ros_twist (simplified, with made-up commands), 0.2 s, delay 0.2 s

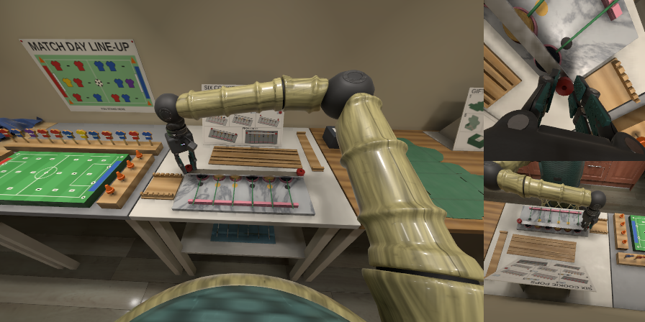R 593 236 75, 1 0 -100, -57 82 0, 28. Camera 134 3 503, 76 3 -65, 4 -100 0

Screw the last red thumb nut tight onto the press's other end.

twist: {linear: {x: 0.000, y: 0.001, z: 0.002}, angular: {x: 0.01, y: 0.00, z: -1.67}}
gripper: {position: 0.026}
